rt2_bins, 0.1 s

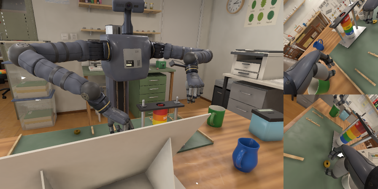R 442 -247 42, 0 0 -100, 47 88 0, 35, tips 15 22 125, 23 72 126, 6 71 125, -10 40 66, -22 39 59. L 473 127 140, 0 0 -100, -86 52 0, 11, tips 15 -34 124, 24 -60 126, 6 -60 126, -10 -40 66, -21 -39 59. Base. Camera 977 -500 411, -79 53 -31, 55 84 2

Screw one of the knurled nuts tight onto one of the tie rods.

0 128 128 124 128 128 128 163 128 128 128 128 128 128 128 128 128 128 128 128 128 128 128 128 128 128 128 128 128 226 128 128 128 128 128 128 128 128 128 128 128 128 128 128 128 128 128 128
